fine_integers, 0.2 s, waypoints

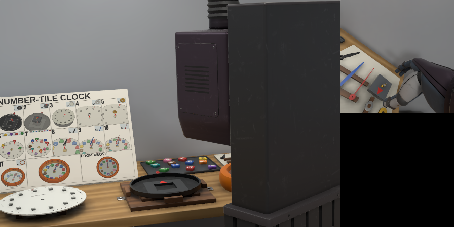R 442 -628 874, 0 -1 -100, 78 -63 1, 64, tips 13 1 104, 20 78 105, 5 78 105, -8 34 56, -18 33 50. Base. Camera -738 855 1276, 74 -66 -17, -67 -74 -4
44206,-62841,87440,28264,13572,-6,6441,1273,89,10447,1960,7774,10536,522,7806,10535,-833,3384,5591,-1786,3279,5012,0,0,0

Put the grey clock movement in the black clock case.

44890,-62698,87457,28441,13507,-30,6991,1273,-211,10447,1960,8074,10536,522,8106,10535,-844,3408,5517,-1812,3233,4960,-10,3,1
